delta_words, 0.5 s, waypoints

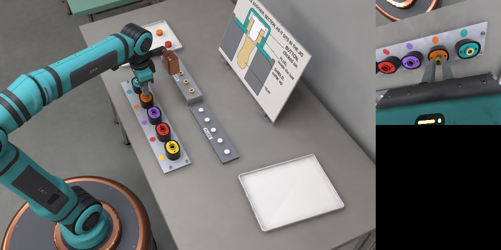R -193 1073 1035, 1 100 0, -41 0 91, 17. Camera 2003, -3 78 63, 100 4 0

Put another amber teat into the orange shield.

R down 15 close 17
